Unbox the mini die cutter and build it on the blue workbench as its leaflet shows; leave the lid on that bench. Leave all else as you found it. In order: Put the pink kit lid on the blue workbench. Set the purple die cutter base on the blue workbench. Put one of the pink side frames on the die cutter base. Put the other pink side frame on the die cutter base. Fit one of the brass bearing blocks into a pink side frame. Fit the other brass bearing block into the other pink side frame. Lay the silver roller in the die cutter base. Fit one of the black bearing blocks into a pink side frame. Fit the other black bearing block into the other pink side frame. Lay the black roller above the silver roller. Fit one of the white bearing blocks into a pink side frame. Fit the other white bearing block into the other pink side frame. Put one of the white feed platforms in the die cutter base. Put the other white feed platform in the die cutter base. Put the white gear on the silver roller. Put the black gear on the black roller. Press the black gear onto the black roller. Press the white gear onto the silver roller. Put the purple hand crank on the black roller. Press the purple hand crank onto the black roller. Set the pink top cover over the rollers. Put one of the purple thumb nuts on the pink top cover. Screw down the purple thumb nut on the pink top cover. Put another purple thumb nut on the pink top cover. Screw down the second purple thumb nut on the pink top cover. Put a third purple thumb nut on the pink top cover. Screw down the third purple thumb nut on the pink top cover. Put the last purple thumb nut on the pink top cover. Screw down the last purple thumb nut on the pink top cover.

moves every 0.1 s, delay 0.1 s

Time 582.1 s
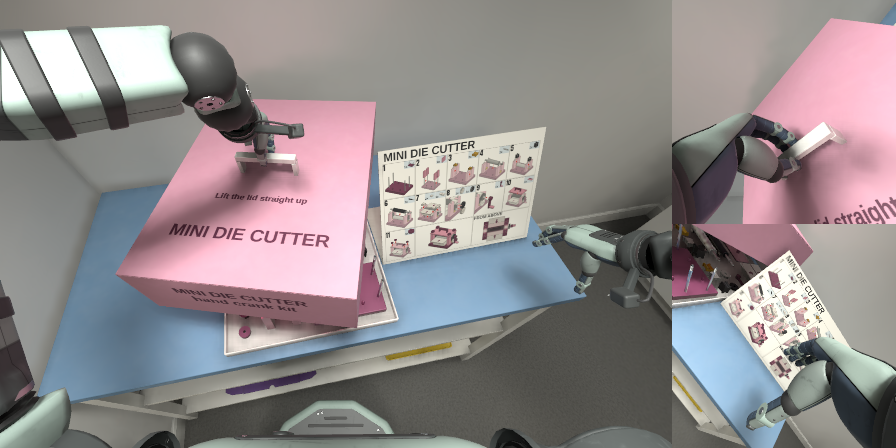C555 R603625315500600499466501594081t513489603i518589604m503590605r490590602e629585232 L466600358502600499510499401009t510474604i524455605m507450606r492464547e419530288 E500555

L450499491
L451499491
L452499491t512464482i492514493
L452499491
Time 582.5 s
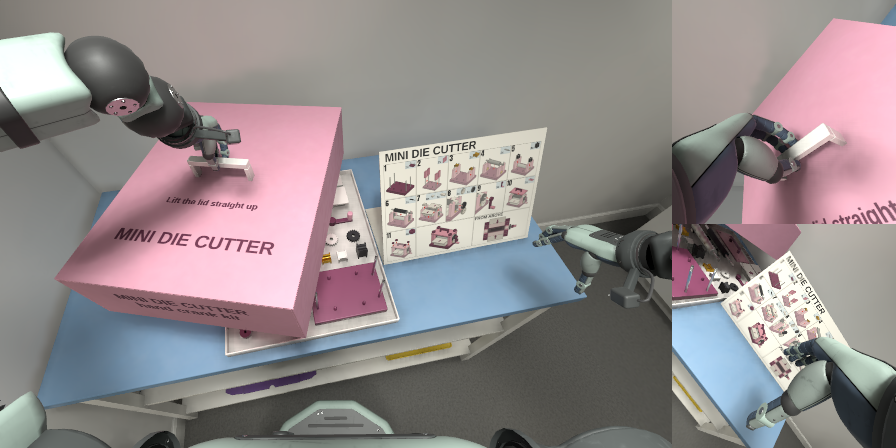C555 R603625315501600499466501594081t513489603i518589604m503590605r490590602e630586232 L445600355501600499510499401009t511474604i524454605m505451606r492464547e404533278 E500555

L451499491t510464481i492516492
L450500491i491517491m500516491e472518477
L451499491
L451499491500500500500i497517492m500515492
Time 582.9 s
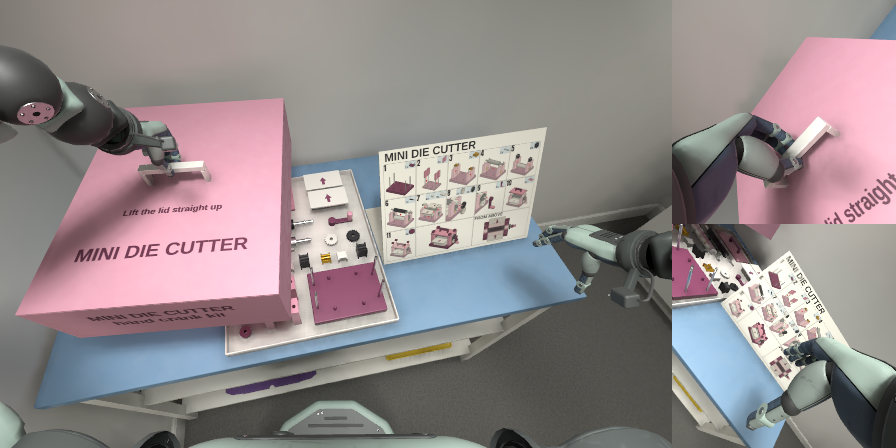C555 R603625315501600499466501594081t513489603i518589604m503590605r490590602e630586232 L424600352501600499510499401010t515474605i519452605m504453605r492464547e392540268 E500555

L452498492
L452499491t501464481i496521490m500510494
L452499491t496465482i493522489m498507496
L452500492
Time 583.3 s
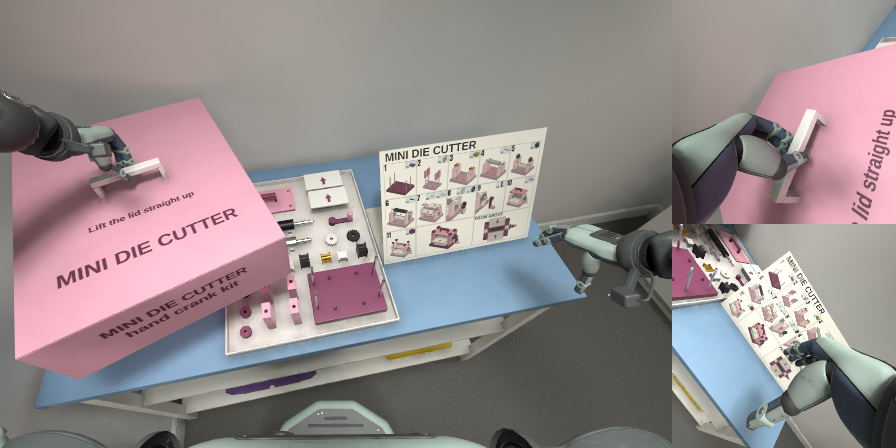C555 R604624315501600499466501594081t513489603i518589604m503590605r490590602e630585232 L403600349501600499510499401008t522474604i520450606m506456604r492464547e385547259 E500555

L454505492t496465482i496521490
L458513492
L468523494500501500500
L480531496t497466482m499511493
